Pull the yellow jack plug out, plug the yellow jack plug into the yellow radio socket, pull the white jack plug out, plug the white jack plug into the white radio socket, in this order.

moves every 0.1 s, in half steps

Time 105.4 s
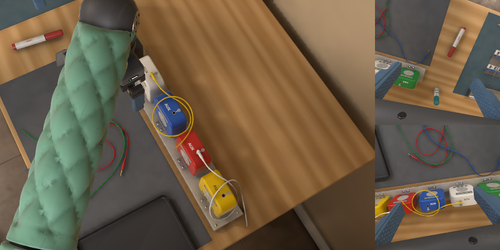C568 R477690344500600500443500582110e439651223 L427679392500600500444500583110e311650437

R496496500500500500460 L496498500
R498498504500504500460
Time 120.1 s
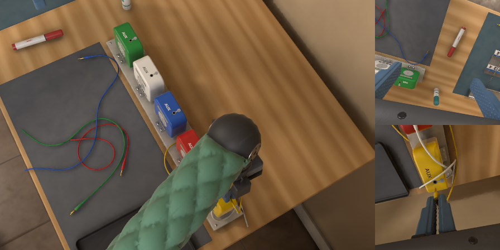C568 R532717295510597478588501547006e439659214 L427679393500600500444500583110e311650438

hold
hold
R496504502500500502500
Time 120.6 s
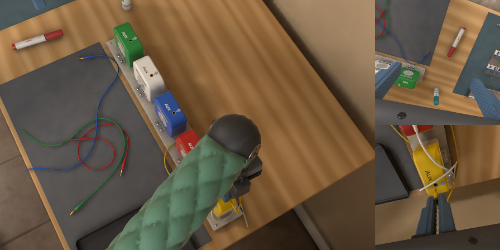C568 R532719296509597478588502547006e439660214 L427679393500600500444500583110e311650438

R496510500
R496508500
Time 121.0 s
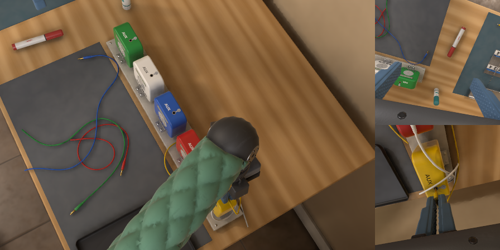C568 R532722296509597478588502547006e439661214 L427679393500600500444500583110e311650438

R496506500
hold
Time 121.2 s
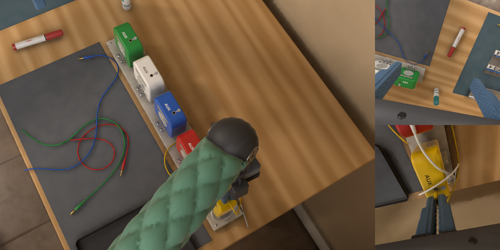C568 R532722296509597479588502547006e439662214 L427679393500600500444500583110e311650438

hold
hold
R496506500
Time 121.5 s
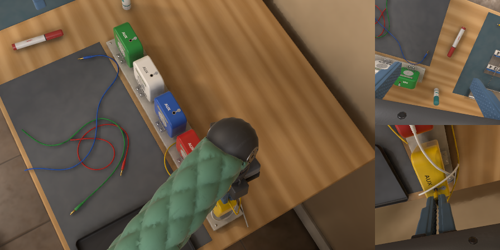C568 R532722296509597479588502547006e439662214 L427679393500600500444500583110e311650438

R496512500
R496518500
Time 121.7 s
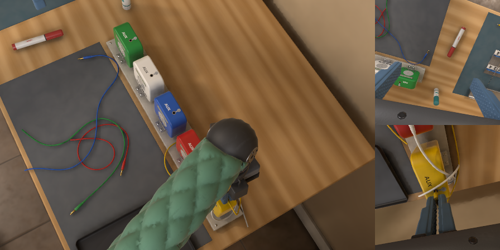C568 R532723296509597478588502547006e439662214 L427679393500600500444500583110e311650438

R496518500
R496524500
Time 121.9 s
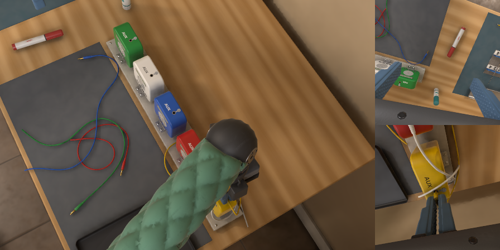C568 R532724296510597479588502547006e439663214 L426679393500600500444500583110e311650438

R496526500500500502500
R496524500
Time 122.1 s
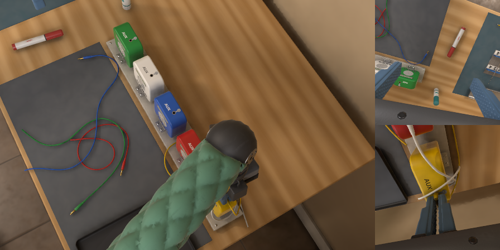C568 R532725296509597479588502547006e439664215 L427679393500600500444500583110e311650437

hold
R496510500
R496504500
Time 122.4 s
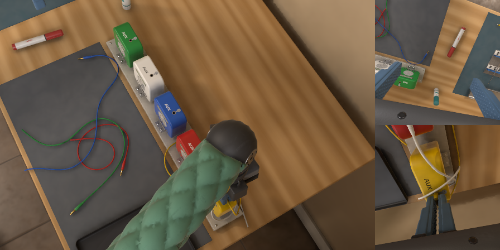C568 R532725296509597479588502547006e439664215 L427679393500600500444500583110e311650437

R496498500
R496496500
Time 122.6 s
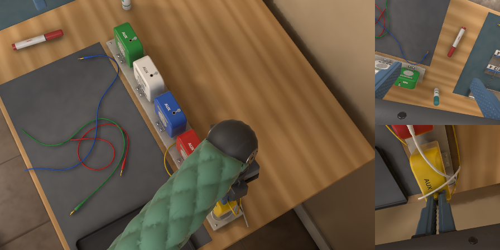C568 R532725296509597478588503547006e439664215 L427680393500600500444500583110e311650437

R496494500
hold
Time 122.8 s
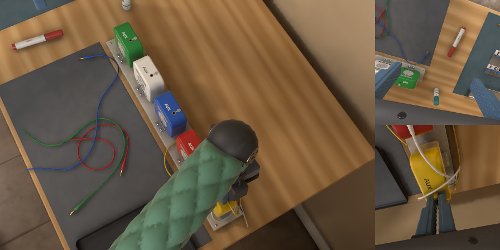C568 R532725296508597478588503547006e439664215 L427680393500600500444500583110e311650438

R496492500
hold
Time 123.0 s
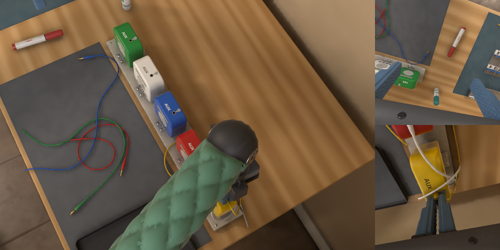C568 R532725296509597479588503547006e439664214 L427679393500600500444500583110e311650438

hold
R496492500500500500518
hold
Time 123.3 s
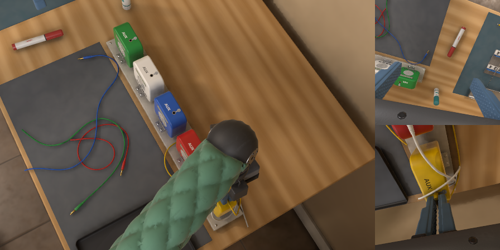C568 R532725296509597479588503547009e439663214 L427679393500600500444500583110e310649438

hold
hold
